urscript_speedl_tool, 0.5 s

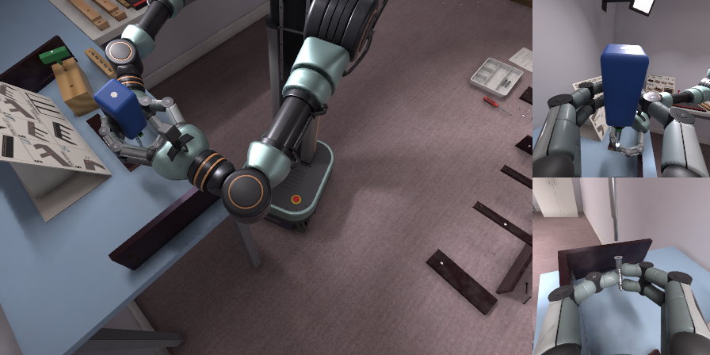R -303 520 360, 23 36 -90, -93 -20 -32, 1, tips 0 -11 129, 12 7 130, -12 7 131. L -240 333 307, -82 -17 55, 57 -7 82, 35, tips 0 26 145, 12 -26 146, -12 -26 146. Base. Camera 1513, -5 87 49, 100 6 0

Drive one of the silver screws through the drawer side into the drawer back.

speedl(in_tool([-0.001, 0.003, -0.001, 0.00, 0.00, 0.00]), a=5) # right
rq_move(254) # right
set_thumb([0.000, 0.000, 0.000]) # right
set_index([0.000, 0.000, 0.000]) # right
set_middle([0.000, 0.000, 0.000]) # right
speedl(in_tool([-0.013, 0.000, 0.005, 0.00, 0.00, 0.00]), a=5) # left
rq_move(214) # left
set_thumb([0.000, 0.000, 0.000]) # left
set_index([0.000, 0.000, 0.000]) # left
set_middle([0.000, 0.000, 0.000]) # left
set_base([0.000, 0.000, 0.000])
